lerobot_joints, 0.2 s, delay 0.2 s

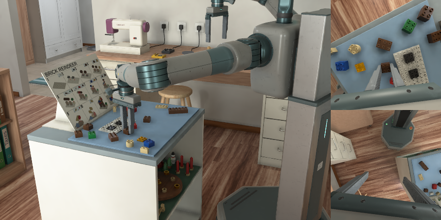R joints 116 33 -89 110 -64 97 -102, 507 -127 330, 0 0 -100, 0 100 0, 128. L joints 85 85 -98 111 85 -78 -58, 452 544 28, 0 0 -100, 100 9 0, 30. Torso joints 595. Camera -719 1439 685, 67 -65 -36, -70 -72 -2
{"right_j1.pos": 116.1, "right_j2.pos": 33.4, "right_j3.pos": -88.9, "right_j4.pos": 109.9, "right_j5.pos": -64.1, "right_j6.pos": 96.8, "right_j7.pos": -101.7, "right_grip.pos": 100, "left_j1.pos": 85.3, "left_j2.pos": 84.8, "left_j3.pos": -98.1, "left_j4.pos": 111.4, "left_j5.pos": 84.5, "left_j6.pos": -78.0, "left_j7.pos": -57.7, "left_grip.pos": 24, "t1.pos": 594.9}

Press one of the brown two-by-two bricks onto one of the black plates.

{"right_j1.pos": 116.1, "right_j2.pos": 33.4, "right_j3.pos": -88.9, "right_j4.pos": 110.0, "right_j5.pos": -64.2, "right_j6.pos": 96.7, "right_j7.pos": -101.7, "right_grip.pos": 100, "left_j1.pos": 87.3, "left_j2.pos": 84.0, "left_j3.pos": -96.1, "left_j4.pos": 109.4, "left_j5.pos": 86.5, "left_j6.pos": -81.5, "left_j7.pos": -55.8, "left_grip.pos": 16, "t1.pos": 595.4}
